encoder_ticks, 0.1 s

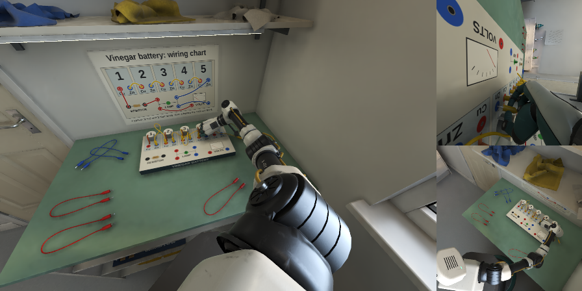R joints 30 50 55 96 -73 -135, 541 -531 907, 74 -6 -67, 8 100 0, 2, tips 18 35 106, 19 57 108, 6 45 62, -10 43 56, -22 42 51. Torso joints 380. Base. Head -50 45. Camera 53 -69 1483, 44 -54 -72, -77 -64 1
2392,2617,2677,3144,1216,517,2,18,35,106,19,57,108,6,45,62,-10,43,56,-22,42,51,380,0,0,2048,1473,2560

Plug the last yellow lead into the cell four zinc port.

2370,2630,2694,3163,1223,520,0,19,42,102,20,49,104,6,45,62,-10,44,55,-22,42,51,380,0,0,2048,1474,2560
